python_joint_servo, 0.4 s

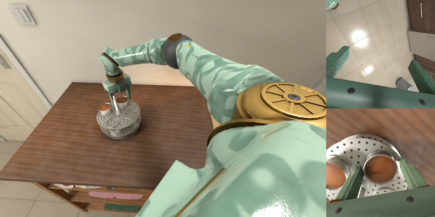R joints 87 40 -105 56 -108 85 2, 567 -380 116, -1 0 -100, -20 -98 1, 66. L joints 135 24 -127 114 158 -113 108, 350 208 328, -19 48 -86, 4 88 48, 110. Torso joints 421. Base. Head -53 46. Camera 88 -65 609, 42 -56 -72, -80 -60 0
right.servo_j([1.522, 0.703, -1.840, 0.975, -1.880, 1.484, 0.040])
right.gripper.move(0.066)
left.servo_j([2.348, 0.412, -2.224, 1.997, 2.764, -1.973, 1.879])
left.gripper.move(0.110)
torso.move(0.421)
base.move(0.000, 0.000, 0.000)
head.move(-0.933, 0.798)

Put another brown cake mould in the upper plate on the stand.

right.servo_j([1.539, 0.714, -1.843, 0.998, -1.885, 1.498, 0.044])
